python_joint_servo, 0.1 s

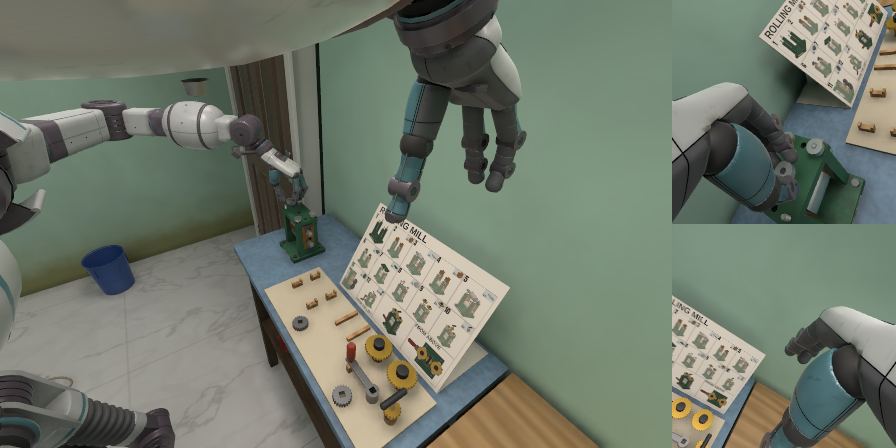R joints 14 119 20 118 -79 60 -140, 578 -381 566, 0 0 -100, 100 0 0, 119, tips 21 -14 152, 30 130 154, 6 130 155. L joints 92 67 -82 110 83 -49 0, 671 271 228, 2 -1 -100, -73 68 -2, 16, tips 21 -38 154, 34 -72 155, 9 -77 155. Torso joints 527. Camera 311 -566 721, 46 70 -56, 83 -55 -1
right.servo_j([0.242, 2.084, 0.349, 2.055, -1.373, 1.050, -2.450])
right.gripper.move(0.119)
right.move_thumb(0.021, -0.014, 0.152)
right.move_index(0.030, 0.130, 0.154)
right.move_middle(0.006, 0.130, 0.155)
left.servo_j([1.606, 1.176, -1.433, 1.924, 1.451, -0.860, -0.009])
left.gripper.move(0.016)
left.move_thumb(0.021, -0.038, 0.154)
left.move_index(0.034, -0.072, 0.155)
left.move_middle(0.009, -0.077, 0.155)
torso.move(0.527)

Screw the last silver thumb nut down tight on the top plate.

right.servo_j([0.241, 2.086, 0.349, 2.054, -1.374, 1.051, -2.451])
left.servo_j([1.581, 1.212, -1.408, 1.854, 1.590, -0.869, -0.223])
left.gripper.move(0.002)
left.move_thumb(0.022, -0.049, 0.151)
left.move_index(0.033, -0.067, 0.154)
left.move_middle(0.008, -0.072, 0.154)
